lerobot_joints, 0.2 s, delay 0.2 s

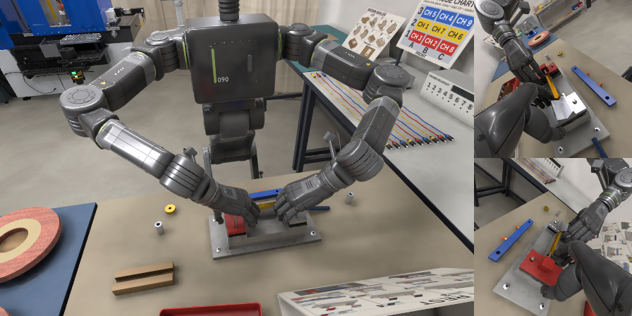R joints 83 35 -97 83 118 -56 -54, 470 -77 90, -6 0 -100, -3 100 0, 57, tips 15 11 125, 21 84 126, 4 83 126, -13 83 122, -27 85 109. L joints 79 33 -89 77 119 -65 -55, 471 84 92, -16 -1 -99, 3 100 -2, 57, tips 15 -11 125, 21 -82 126, 4 -82 126, -13 -83 122, -28 -85 109. Torso joints 380. Base. Camera 895 -127 638, -77 11 -63, 17 98 -3
{"right_j1.pos": 83.3, "right_j2.pos": 34.6, "right_j3.pos": -96.9, "right_j4.pos": 83.3, "right_j5.pos": 117.6, "right_j6.pos": -55.6, "right_j7.pos": -54.1, "right_grip.pos": 60, "right_thumb_x.pos": 15.0, "right_thumb_y.pos": 10.9, "right_thumb_z.pos": 124.6, "right_index_x.pos": 20.8, "right_index_y.pos": 83.7, "right_index_z.pos": 126.1, "right_middle_x.pos": 3.7, "right_middle_y.pos": 82.6, "right_middle_z.pos": 125.7, "right_ring_x.pos": -12.9, "right_ring_y.pos": 82.7, "right_ring_z.pos": 121.9, "right_little_x.pos": -27.4, "right_little_y.pos": 85.0, "right_little_z.pos": 109.1, "left_j1.pos": 78.7, "left_j2.pos": 33.2, "left_j3.pos": -89.5, "left_j4.pos": 77.0, "left_j5.pos": 118.5, "left_j6.pos": -64.9, "left_j7.pos": -55.0, "left_grip.pos": 59, "left_thumb_x.pos": 15.3, "left_thumb_y.pos": -10.9, "left_thumb_z.pos": 124.7, "left_index_x.pos": 20.6, "left_index_y.pos": -82.5, "left_index_z.pos": 125.9, "left_middle_x.pos": 3.6, "left_middle_y.pos": -82.3, "left_middle_z.pos": 125.6, "left_ring_x.pos": -12.9, "left_ring_y.pos": -82.9, "left_ring_z.pos": 121.6, "left_little_x.pos": -27.8, "left_little_y.pos": -84.7, "left_little_z.pos": 109.1, "t1.pos": 380.1, "forward.pos": 0.0, "left.pos": 0.0, "turn_left.pos": 0.0}

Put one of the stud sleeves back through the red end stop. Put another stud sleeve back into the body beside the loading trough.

{"right_j1.pos": 87.5, "right_j2.pos": 35.6, "right_j3.pos": -94.5, "right_j4.pos": 85.4, "right_j5.pos": 118.5, "right_j6.pos": -59.7, "right_j7.pos": -50.6, "right_grip.pos": 60, "right_thumb_x.pos": 14.6, "right_thumb_y.pos": 10.5, "right_thumb_z.pos": 124.6, "right_index_x.pos": 20.9, "right_index_y.pos": 83.2, "right_index_z.pos": 126.0, "right_middle_x.pos": 3.7, "right_middle_y.pos": 82.7, "right_middle_z.pos": 125.7, "right_ring_x.pos": -12.9, "right_ring_y.pos": 82.9, "right_ring_z.pos": 121.9, "right_little_x.pos": -27.4, "right_little_y.pos": 85.0, "right_little_z.pos": 109.2, "left_j1.pos": 81.6, "left_j2.pos": 34.1, "left_j3.pos": -87.9, "left_j4.pos": 78.9, "left_j5.pos": 119.0, "left_j6.pos": -67.5, "left_j7.pos": -51.9, "left_grip.pos": 59, "left_thumb_x.pos": 15.4, "left_thumb_y.pos": -10.2, "left_thumb_z.pos": 124.7, "left_index_x.pos": 20.6, "left_index_y.pos": -82.2, "left_index_z.pos": 125.8, "left_middle_x.pos": 3.6, "left_middle_y.pos": -82.1, "left_middle_z.pos": 125.6, "left_ring_x.pos": -12.9, "left_ring_y.pos": -82.8, "left_ring_z.pos": 121.7, "left_little_x.pos": -27.8, "left_little_y.pos": -84.7, "left_little_z.pos": 109.2, "t1.pos": 380.2, "forward.pos": 0.0, "left.pos": 0.0, "turn_left.pos": 0.0}
